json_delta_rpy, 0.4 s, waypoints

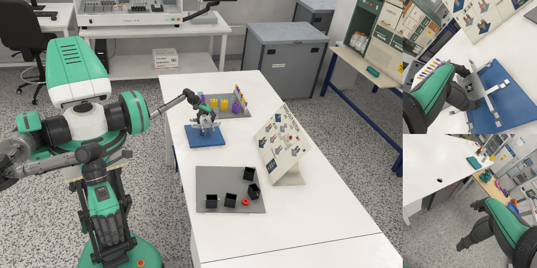R 556 -43 455, 0 0 -100, 100 0 0, 96, tips 15 -12 123, 21 106 124, 4 106 125, -13 107 122, -28 104 102. L -186 697 118, -2 1 -100, -27 -96 0, 68, tips 15 -6 125, 24 -89 126, 7 -89 126, -10 -42 56, -22 -42 51. Base. Camera 1168 -127 1245, -68 40 -61, 48 88 5

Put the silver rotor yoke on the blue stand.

{"right": {"position": {"x": 0.5, "y": -1.0, "z": -0.2}}, "left": {"position": {"x": 0.1, "y": -0.4, "z": 0.1}, "rotation": {"roll": 0.1, "pitch": 0.0, "yaw": 0.0}, "grip": 0.57, "thumb": {"thumb_x": 0.0, "thumb_y": 0.2, "thumb_z": -0.1}, "index": {"index_x": -0.1, "index_y": -0.5, "index_z": 0.5}, "ring": {"ring_x": 0.3, "ring_y": 0.2, "ring_z": 0.3}, "little": {"little_x": 0.3, "little_y": 0.0, "little_z": -0.1}}}
